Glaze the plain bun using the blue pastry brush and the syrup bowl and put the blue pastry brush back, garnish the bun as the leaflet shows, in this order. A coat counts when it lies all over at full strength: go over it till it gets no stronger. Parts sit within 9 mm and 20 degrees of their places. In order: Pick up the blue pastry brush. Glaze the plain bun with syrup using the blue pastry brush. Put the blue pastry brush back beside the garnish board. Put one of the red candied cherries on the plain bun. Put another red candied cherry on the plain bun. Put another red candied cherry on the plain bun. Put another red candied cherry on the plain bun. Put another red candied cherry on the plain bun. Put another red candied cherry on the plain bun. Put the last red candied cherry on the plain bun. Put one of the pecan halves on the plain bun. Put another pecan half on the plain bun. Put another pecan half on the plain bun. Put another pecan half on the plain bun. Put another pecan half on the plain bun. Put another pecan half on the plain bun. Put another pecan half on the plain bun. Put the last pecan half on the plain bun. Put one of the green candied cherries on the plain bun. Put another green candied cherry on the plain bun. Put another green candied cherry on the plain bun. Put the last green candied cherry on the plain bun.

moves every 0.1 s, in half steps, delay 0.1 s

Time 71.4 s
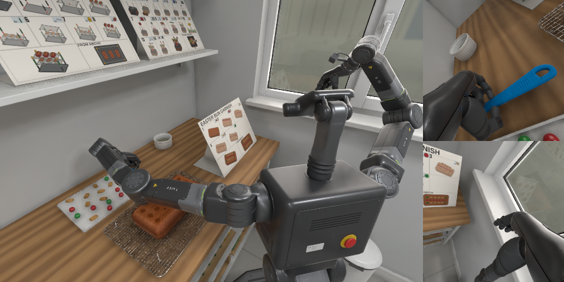C531 R622575467500600500481500598096t515488623i521606624m504606625r487607622l472604602e678583427 L399667446500600500453500412006t518468606i519439608m507456563r490458556l478459552e440623374

hold
R505488495e500490498 L502486498e504500504
R505470493e499474494 L502468498e511494513
R503456492e495462495 L502452498502500500500e516484520
R502456496e494462497 L502452496e519474524
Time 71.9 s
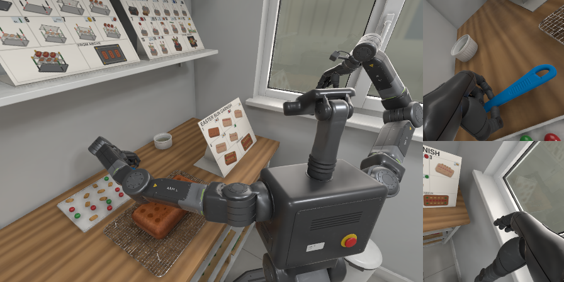C531 R622572466500600500481500598096t515488623i521606624m504606625r487607622l472604602e678581426 L399664446500600500453500412006t518468606i519439608m507455563r490457556l478458551e441622375

R502464502e496466498 L502464498e521468529
R501482506e500478500 L504482500498500500500e519474528
L504496500e512490519
hold
hold
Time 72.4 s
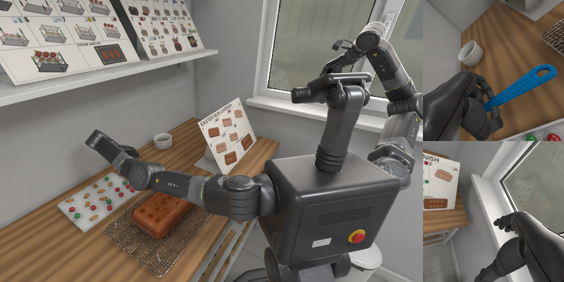C531 R622565467500600500481500598096t515488623i521606624m504606625r487607622l472604602e678574426 L399657446501600500453501412006t518468606i519439608m507455563r490457556l478458551e445616381

L502492498500500502500
hold
hold
hold
L502496500t500495497i501511494e495490495
